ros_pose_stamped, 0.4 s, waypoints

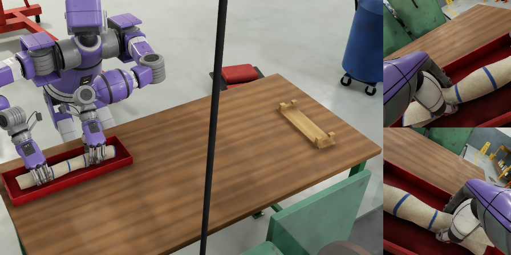R 542 -357 906, 6 16 -99, 100 -1 6, 25, tips 14 17 125, 21 57 126, 4 57 127, -13 65 121. L 543 -193 907, 7 -14 -99, -100 -1 -6, 24, tips 14 -18 125, 22 -56 127, 4 -58 125, -13 -58 122. Base. Camera 1791 -622 2065, -65 44 -62, 54 84 4
right_pose: {position: {x: 0.5425, y: -0.3570, z: 0.9058}, orientation: {x: -0.708, y: -0.702, z: -0.078, w: 0.033}}
right_gripper: {position: 0.0249}
right_thumb: {thumb_x: 0.0145, thumb_y: 0.0172, thumb_z: 0.1251}
right_index: {index_x: 0.0211, index_y: 0.0569, index_z: 0.1263}
right_middle: {middle_x: 0.0039, middle_y: 0.0572, middle_z: 0.1268}
right_ring: {ring_x: -0.0129, ring_y: 0.0650, ring_z: 0.1212}
left_pose: {position: {x: 0.5428, y: -0.1934, z: 0.9069}, orientation: {x: 0.706, y: -0.704, z: 0.074, w: 0.028}}
left_gripper: {position: 0.0245}
left_thumb: {thumb_x: 0.0140, thumb_y: -0.0179, thumb_z: 0.1249}
left_index: {index_x: 0.0221, index_y: -0.0563, index_z: 0.1265}
left_middle: {middle_x: 0.0037, middle_y: -0.0585, middle_z: 0.1252}
left_ring: {ring_x: -0.0127, ring_y: -0.0575, ring_z: 0.1221}
base: {forward: 0.0000, left: 0.0000, turn_left: 0.000}

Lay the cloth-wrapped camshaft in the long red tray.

right_pose: {position: {x: 0.5426, y: -0.3570, z: 0.9035}, orientation: {x: -0.709, y: -0.700, z: -0.078, w: 0.031}}
right_gripper: {position: 0.0153}
right_thumb: {thumb_x: 0.0155, thumb_y: 0.0257, thumb_z: 0.1231}
right_index: {index_x: 0.0211, index_y: 0.0644, index_z: 0.1253}
right_middle: {middle_x: 0.0038, middle_y: 0.0662, middle_z: 0.1253}
right_ring: {ring_x: -0.0128, ring_y: 0.0731, ring_z: 0.1218}
left_pose: {position: {x: 0.5424, y: -0.1924, z: 0.9047}, orientation: {x: 0.706, y: -0.703, z: 0.073, w: 0.029}}
left_gripper: {position: 0.0157}
left_thumb: {thumb_x: 0.0155, thumb_y: -0.0259, thumb_z: 0.1234}
left_index: {index_x: 0.0214, index_y: -0.0613, index_z: 0.1255}
left_middle: {middle_x: 0.0037, middle_y: -0.0675, middle_z: 0.1252}
left_ring: {ring_x: -0.0127, ring_y: -0.0671, ring_z: 0.1221}
